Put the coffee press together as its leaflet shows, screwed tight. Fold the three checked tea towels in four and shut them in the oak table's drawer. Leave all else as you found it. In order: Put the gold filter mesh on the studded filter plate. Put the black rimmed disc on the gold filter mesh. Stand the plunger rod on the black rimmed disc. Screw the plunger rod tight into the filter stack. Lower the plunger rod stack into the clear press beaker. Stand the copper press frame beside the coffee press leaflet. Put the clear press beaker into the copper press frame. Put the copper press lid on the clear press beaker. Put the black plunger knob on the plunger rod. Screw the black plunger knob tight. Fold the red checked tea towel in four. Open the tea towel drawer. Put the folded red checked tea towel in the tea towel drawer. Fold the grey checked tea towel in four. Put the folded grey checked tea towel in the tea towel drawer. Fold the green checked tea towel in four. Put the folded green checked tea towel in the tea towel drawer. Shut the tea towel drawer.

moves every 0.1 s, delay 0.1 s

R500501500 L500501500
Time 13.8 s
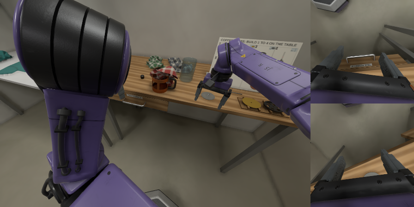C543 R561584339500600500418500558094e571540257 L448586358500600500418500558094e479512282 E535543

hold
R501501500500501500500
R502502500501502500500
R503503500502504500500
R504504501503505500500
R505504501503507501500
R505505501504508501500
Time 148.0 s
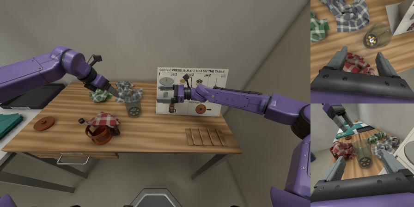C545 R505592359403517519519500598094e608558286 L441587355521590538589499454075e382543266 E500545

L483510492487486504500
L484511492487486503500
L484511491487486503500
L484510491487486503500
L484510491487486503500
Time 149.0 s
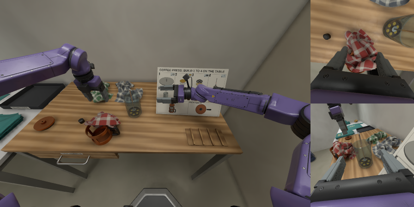C545 R505592359403517519519500598094e608558286 L427594348501600504600499496075e389538270 E500545

hold
hold
L499517495
L498534490499500500500
L496548486
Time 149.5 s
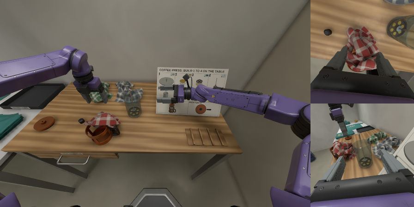C545 R505592359403517519519500598094e608558286 L425597346500600501600500499075e389538270 E500545

L496549486499499500500
L498541489
L500532494
L500525498
L500523500
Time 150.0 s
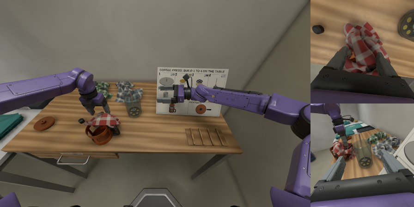C545 R505592359403517519519500598094e608558286 L425615341500600500600500500075e384544270 E500545

L500522500
L500521500
L500515500
L500508500
hold
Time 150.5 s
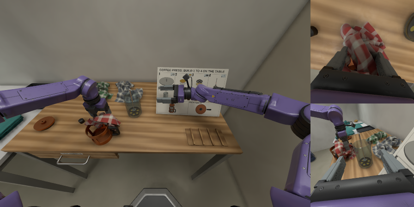C545 R505592359403517519519500598094e608558286 L424623342500600500600500500075e383547271 E500545

L500501499500500500460
L500501500500500500460
L500501500500500500490
L500501500500500500490
L500500500500500500490
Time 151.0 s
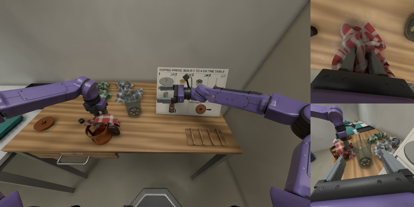C545 R505592359403517519519500598094e608558286 L424623342500600500600500500039e383548272 E500545

L500500500500500500490
L500500500500500500490
L500501500500500500492
L500501500500500500492
L500501500500500500495
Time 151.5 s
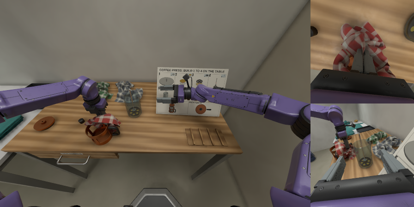C545 R505592359403517519519500598094e608558286 L424623342500600500600500500007e383548272 E500545

hold
hold
hold
hold
hold
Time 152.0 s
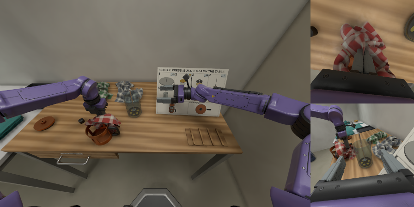C545 R505592359403517519519500598094e608558286 L424623342500600500600500500006e383548272 E500545

hold
L500489501
L499477503
L499467505
L499465505
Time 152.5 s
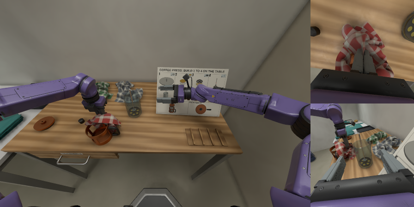C545 R505592359403517519519500598094e608558286 L424619342500600500600500500006e384547271 E500545

L499465505
L499465506
L497465508
L496466511
L495466513
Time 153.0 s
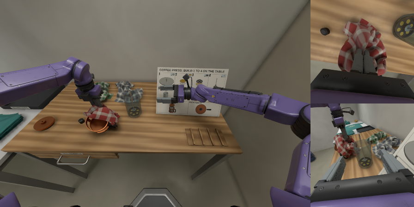C545 R505592359403517519519500598094e608558286 L423603345500600500600500500006e386541270 E500545

L495467514
L494467514
L494468514
L494468514
L495470513
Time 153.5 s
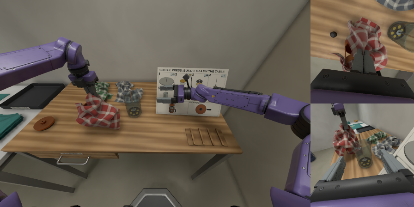C545 R505592359403517519519500598094e608558286 L421589351500600499600500500006e392536272 E500545

L496479509
L498489505
hold
hold
hold
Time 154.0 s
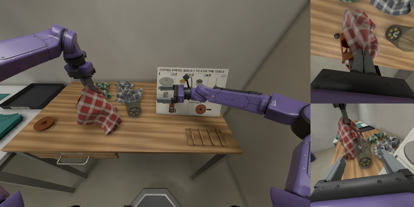C545 R505592359403517519519500598094e608558286 L420582354500600500600500500006e396534274 E500545

hold
hold
hold
hold
hold
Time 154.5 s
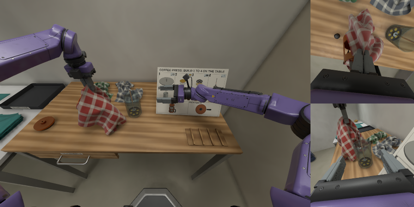C545 R505592359403517519519500598094e608558286 L420582354500600500600500500006e396534274 E500545

hold
hold
hold
hold
hold
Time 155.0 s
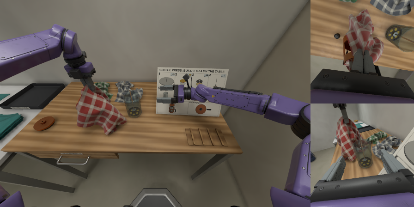C545 R505592359403517519519500598094e608558286 L420582354500600500600500500006e396534274 E500545

hold
hold
hold
hold
hold
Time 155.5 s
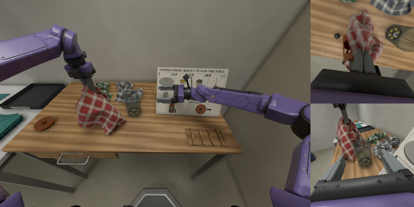C545 R505592359403517519519500598094e608558286 L420582354500600500600500500006e396534274 E500545

hold
hold
hold
hold
hold
hold
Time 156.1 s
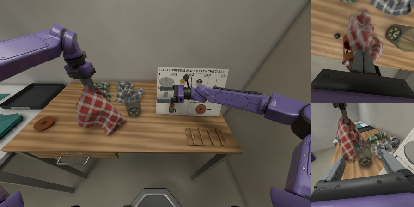C545 R505592359403517519519500598094e608558286 L420582354500600500600500500006e396534274 E500545

hold
hold
hold
hold
hold
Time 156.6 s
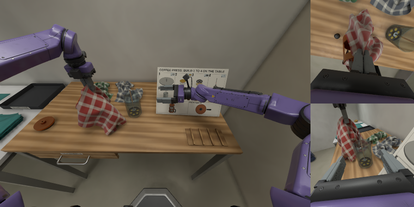C545 R505592359403517519519500598094e608558286 L420582354500600500600500500006e396534274 E500545

hold
hold
hold
hold
hold
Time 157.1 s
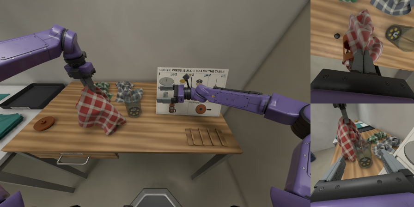C545 R505592359403517519519500598094e608558286 L420582354500600500600500500006e396534274 E500545

hold
hold
hold
hold
hold
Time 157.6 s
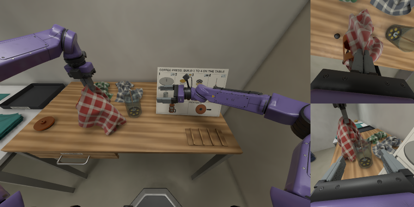C545 R505592359403517519519500598094e608558286 L420582354500600500600500500006e396534274 E500545

hold
hold
hold
hold
hold
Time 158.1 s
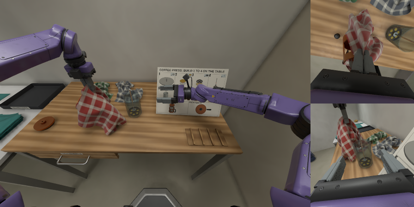C545 R505592359403517519519500598094e608558286 L420582354500600500600500500006e396534274 E500545

hold
hold
hold
L503503494
L506506489
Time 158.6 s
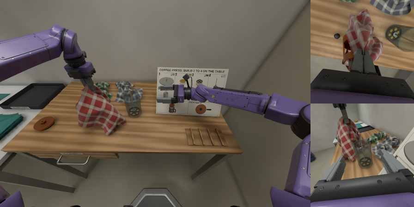C545 R505592359403517519519500598094e608558286 L420582354500600500600500500006e396534274 E500545

L509509485
L509509485
L509509485
L509509485
L509509485
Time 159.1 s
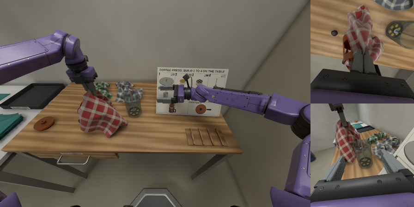C545 R505592359403517519519500598094e608558286 L423585349500600500600500500006e393534271 E500545

L509509485
L508510486
L508510488
L507511489
L507511490
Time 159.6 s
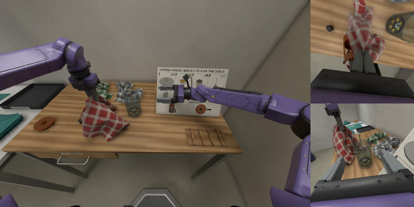C545 R505592359403517519519500598094e608558286 L426590343500600500600500500006e389536268 E500545

L507511489
L507510490
L506510489
L506511490
L505512492
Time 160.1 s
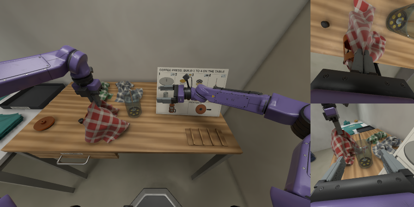C545 R505592359403517519519500598094e608558286 L429594339500600500600500500006e387537266 E500545

L503513495
L501514497
L501515498
L501515498
L501514498
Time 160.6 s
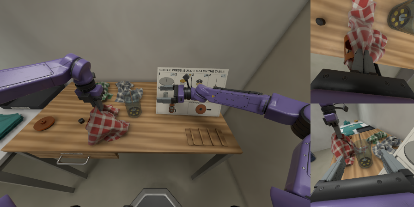C545 R505592359403517519519500598094e608558286 L431600337500600500600500500006e385539266 E500545

L501510498
hold
L500501499
hold
hold
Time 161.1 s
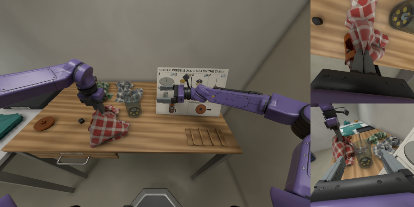C545 R505592359403517519519500598094e608558286 L431603336500600500600500500006e385541267 E500545

hold
hold
hold
hold
hold
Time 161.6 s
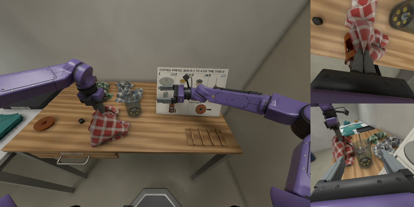C545 R505592359403517519519500598094e608558286 L431603336500600500600500500006e385541267 E500545

hold
hold
hold
hold
L500501500
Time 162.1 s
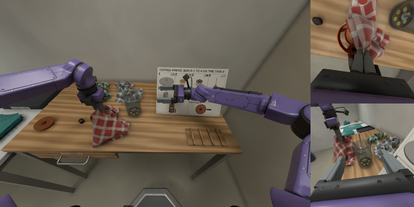C545 R505592359403517519519500598094e608558286 L431603336500600500600500500006e385540267 E500545

hold
hold
hold
hold
hold
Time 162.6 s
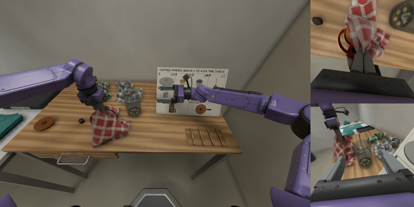C545 R505592359403517519519500598094e608558286 L431603336500600500600500500006e385541267 E500545

hold
hold
hold
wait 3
L499504502
L498507504
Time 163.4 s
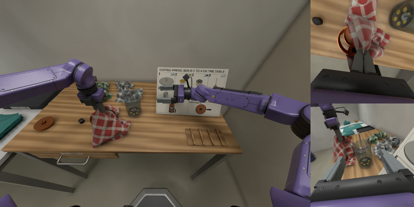C545 R505592359403517519519500598094e608558286 L431603336500600500600500500006e385541267 E500545

L497510506
L496511506
L496511506
L496511506
L496510507
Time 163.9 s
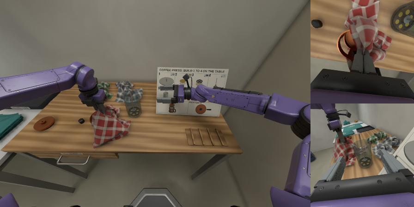C545 R505592359403517519519500598094e608558286 L429607338500600499600500500006e385542268 E500545

L496510508
L496510509
L495510509
L495510509
L495509509
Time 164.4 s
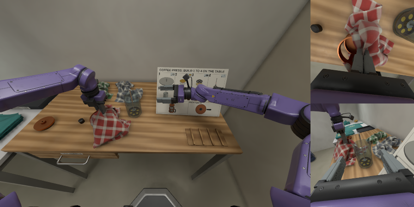C545 R505592359403517519519500598094e608558286 L427611342500600499600500500006e385543271 E500545

L495510509
L495510509
L495510508
L496510508
L496509508
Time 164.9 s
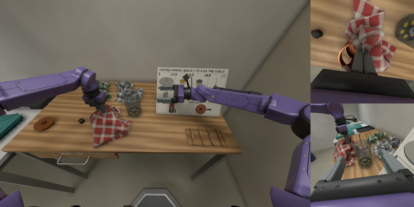C545 R505592359403517519519500598094e608558286 L425615346500600499600500500006e386545273 E500545

L496510508
L496510509
L497510509
L498508506
hold
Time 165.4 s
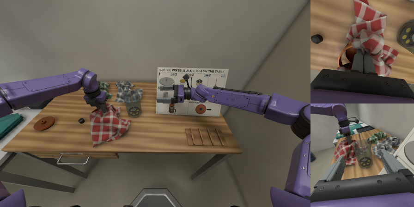C545 R505592359403517519519500598094e608558286 L424619349500600499600500500006e387546276 E500545

hold
hold
hold
hold
hold
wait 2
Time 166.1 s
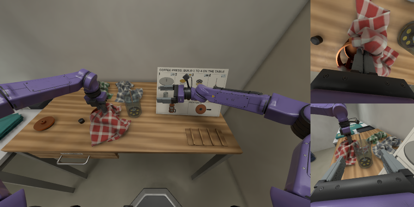C545 R505592359403517519519500598094e608558286 L424619350500600500600500500006e388546276 E500545

hold
hold
hold
hold
hold
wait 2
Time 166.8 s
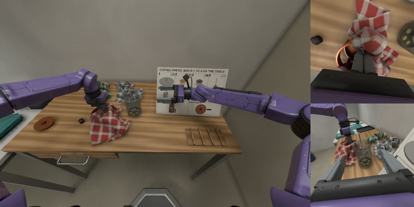C545 R505592359403517519519500598094e608558286 L424619350500600500600500500006e388546276 E500545

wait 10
L500501500500500500526
hold
hold
hold
L500498500500500500515
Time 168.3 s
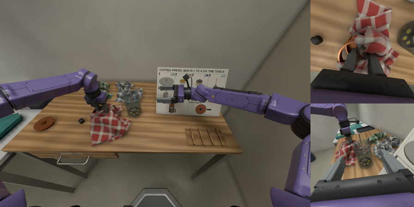C545 R505592359403517519519500598094e608558286 L424619350500600500600500500032e388546276 E500545

L500489500
L500480499
L500474499
L499473498
L499472499
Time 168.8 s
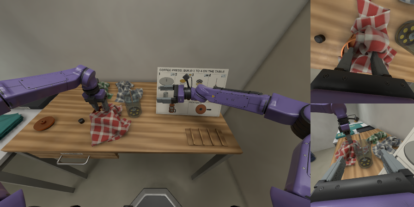C545 R505592359403517519519500598094e608558286 L424614350500600500600500500047e388544275 E500545

L497472498500500500509
L491470494
L484467489e497487483
L479465486
L481468486
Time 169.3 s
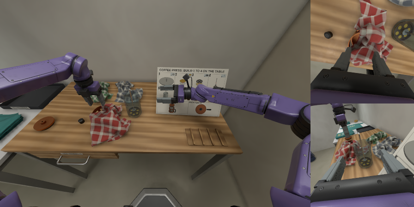C545 R505592359403517519519500598094e608558286 L421601348500600500600500500056e387540271 E500545

L487480491
L494492496
hold
hold
hold
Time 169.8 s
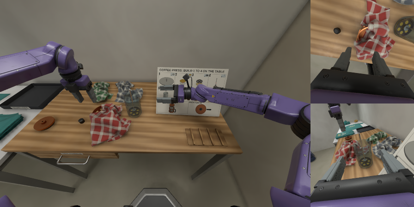C545 R505592359403517519519500598094e608558286 L416592344500600500600500500056e386537266 E500545

hold
hold
hold
hold
hold
R495505491498503496472 L498507504500508500460
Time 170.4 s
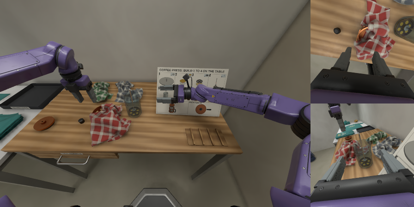C545 R505592359403517519519500598094e608558286 L416592344500600500600500500056e386537266 E500545

R490509481497507491500 L496513508500515500500
R485512473496509487500 L494519511500521500500
R485513471496510486500 L494520511500522500500
R485513471495510486500 L494520511500522500500
R486514471495510486500 L494519512501522500500
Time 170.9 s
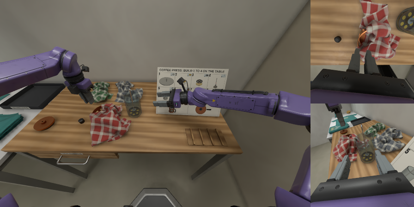C545 R500596350409532528529501596066e608551283 L414598348500600499597500476016e387539269 E500545

R486513471495510485500 L495519512501522500500
R487513472496509486500 L495519512501521501500
R491509480497507490500 L496513508500514501500
hold
Re493491497 L500502501
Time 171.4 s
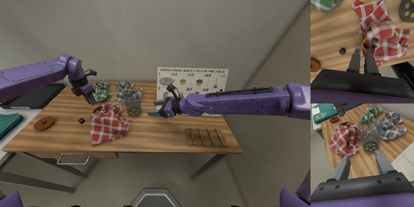C545 R495601339421549537542500591066e602536279 L412605353499600500586500450016e388542273 E500545

hold
Re494493498
R497502499500500499490 L499502500
R484508496498503496500 L499510500
R470517492495506492500e473498518 L500518500
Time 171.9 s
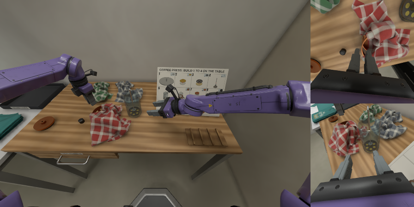C545 R494601339422550537543500590056e599533278 L412605353499600500586501449016e388542273 E500545

R459523488493508489500e460497523 L500524500
R455525487492508487500e450493522 L499525500
R455524486492508487500e441490517 L499518500
R455524486492508488500e434488511 L500509499
R456523486493509488500
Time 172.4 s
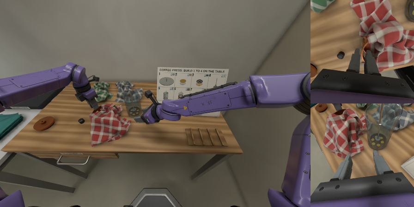C545 R477610334436566538553502585056e582531286 L412614353499600499586501450016e387545274 E500545

R456523486493509488500
R456523485493509488500
R458523486493508489500
R471516490495505492500
R485508495
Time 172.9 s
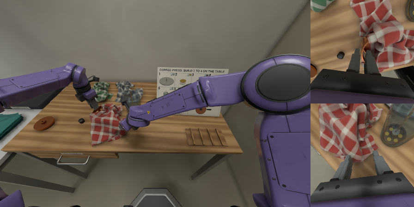C545 R458620328454580538564500577056e554530288 L412614353499600500586501450016e387545274 E500545

R497502498499501499500
hold
hold
R497507503 L500505500
R493513507 L500510501
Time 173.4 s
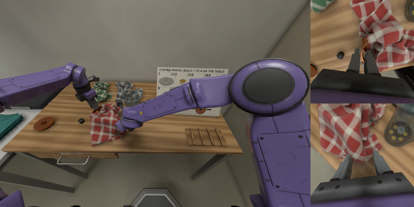C545 R456621328456582537565500576056e548532289 L412614353499600500586501450016e386545274 E500545

R490518509 L500513501
R489519510 L500513501
R489519509 L500513500
R490519509 L500512499501500499484
R490519509e485513504 L500509499
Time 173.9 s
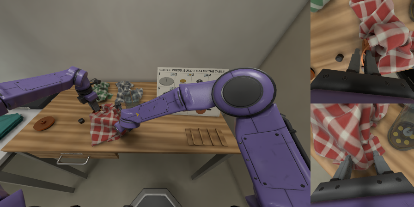C545 R452629331456582537565500576056e544537291 L412619353499600500586501450014e386547275 E500545

R490518509 L500505500
R492513506
R496507504
hold
R498500503501500501490
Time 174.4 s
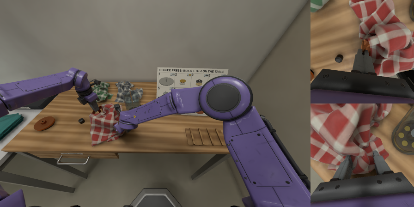C545 R449634334456582536564500577056e539542293 L411619353500600500586500450003e386548275 E500545

R498500502501500501490
R498500502500500501490
R499499502500501500500
R499499502
hold
